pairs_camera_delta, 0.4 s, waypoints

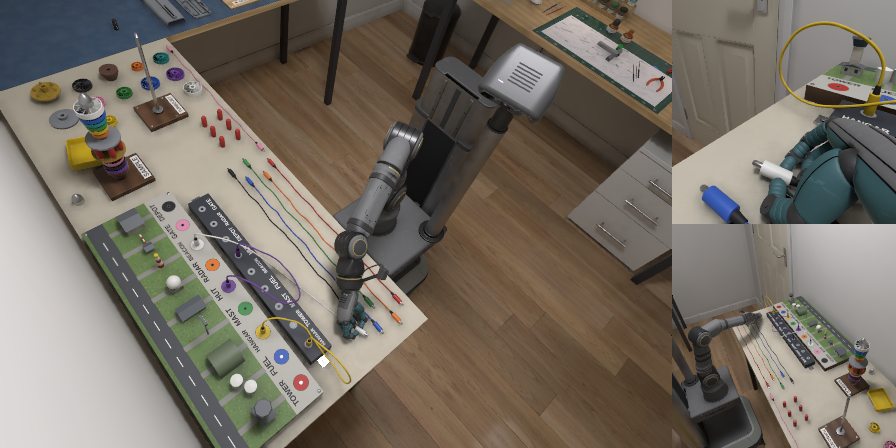R 56 264 1022, 40 78 49, -60 62 -49, 1, tips 15 29 90, 15 49 91, 6 36 56. Base. Camera 987, 13 -53 -84

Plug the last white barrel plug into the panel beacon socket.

position x=-1 y=-19 z=-24 rotation rx=+2.1 ry=-2.3 rz=+1.7 grip=-1 thumb thumb_x=+0 thumb_y=+8 thumb_z=-3 index index_x=+1 index_y=-7 index_z=-3 middle middle_x=+0 middle_y=+1 middle_z=-2
